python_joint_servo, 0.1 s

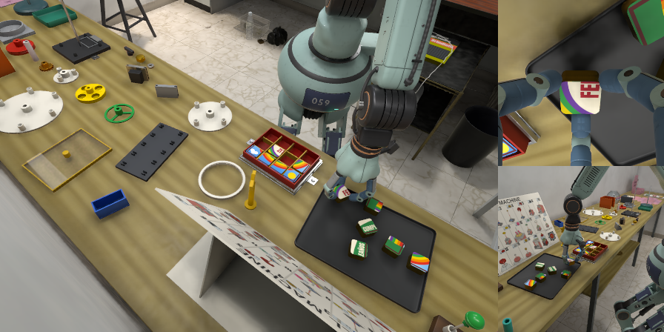R joints -1 29 111 0 30 0, 433 5 42, 0 0 -100, 100 1 0, 36, tips 0 -26 146, 22 12 146, -23 13 146. Torso joints 222. Base. Camera 850 -203 609, -63 -3 -78, -10 99 4
arm.servo_j([-0.009, 0.501, 1.945, 0.000, 0.522, 0.001])
arm.gripper.move(0.036)
arm.move_thumb(0.000, -0.026, 0.146)
arm.move_index(0.022, 0.012, 0.146)
arm.move_middle(-0.023, 0.013, 0.146)
torso.move(0.222)
base.move(0.000, 0.000, 0.000)

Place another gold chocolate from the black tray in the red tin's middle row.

arm.servo_j([0.000, 0.444, 1.959, 0.004, 0.564, -0.060])
arm.gripper.move(0.021)
arm.move_thumb(0.000, -0.023, 0.145)
arm.move_index(0.018, 0.010, 0.145)
arm.move_middle(-0.017, 0.011, 0.144)
